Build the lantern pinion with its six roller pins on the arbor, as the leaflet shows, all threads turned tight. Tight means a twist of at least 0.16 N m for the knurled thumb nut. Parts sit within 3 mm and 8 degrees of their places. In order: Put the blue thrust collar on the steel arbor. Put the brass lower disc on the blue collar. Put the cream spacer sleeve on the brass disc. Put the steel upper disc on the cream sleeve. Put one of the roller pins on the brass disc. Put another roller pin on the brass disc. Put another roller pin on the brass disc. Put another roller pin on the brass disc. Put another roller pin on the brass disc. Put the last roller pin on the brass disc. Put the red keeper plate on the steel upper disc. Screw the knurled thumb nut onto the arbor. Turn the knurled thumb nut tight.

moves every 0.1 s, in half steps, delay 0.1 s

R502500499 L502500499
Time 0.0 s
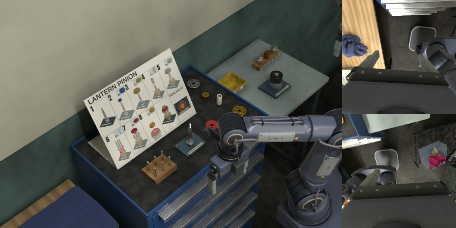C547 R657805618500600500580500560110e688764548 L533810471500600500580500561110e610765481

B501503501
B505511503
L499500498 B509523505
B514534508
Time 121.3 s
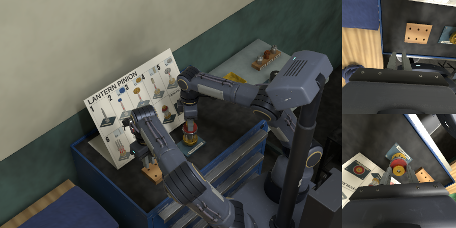C547 R508850566500600500515500401041e567775518 L471842514500600500572500569015e502773443

R502498499500386500500
R502498499498384501500
R503498501498382501500
R503498501500382500500
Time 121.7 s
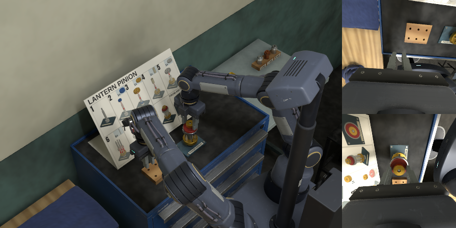C547 R507850566500600500583500444041e573771527 L471842514500600500572500569015e502773443

R503498501500384500500
R504498499500386500500
R504498499500384500500
R502500499500386500500
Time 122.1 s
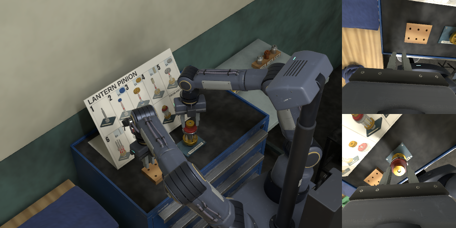C547 R508850566500600500597500523041e577769536 L471842514500600500572500569015e502773443

R502500499499386498500
R503498501499386498500e506500527
R503498501498386501500
R503498498498384501500
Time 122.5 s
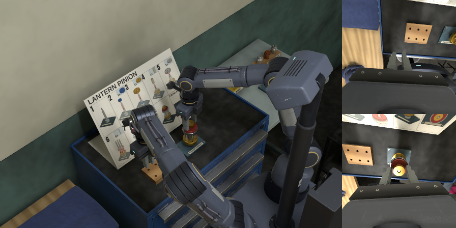C547 R508850566501600500550499587041e579769543 L471842514500600500572500569015e502773443

R504498499500382500500
R503498501500382500500
R502498499500386500500
R502498499500384500500e505504521
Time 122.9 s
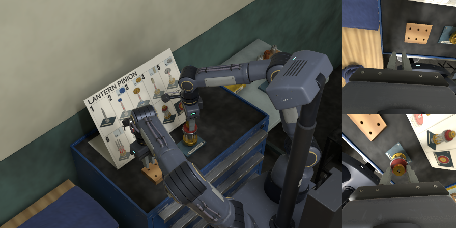C547 R508850566500600500469500595041e581770549 L471842514500600500572500569015e502772443

R502500499500384500500
R503500501500386500500
R503498501498386501500
R504498499498384501500
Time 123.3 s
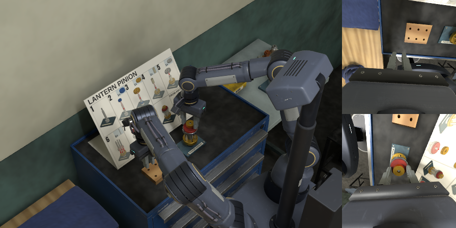C547 R508850566500600500409500542041e582771554 L471842514500600500572500569015e502773443

R504498499500382500500
R503498498500384500500
R502498499500386500500e500506517
R500500500500384500500
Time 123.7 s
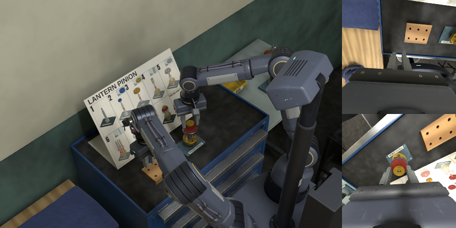C547 R508850566500600500408500461041e584772559 L471842514500600500572500569015e502773443

R502500499500384500500
R503498501500384500500
R504498499500418500500
R502498499498460501500
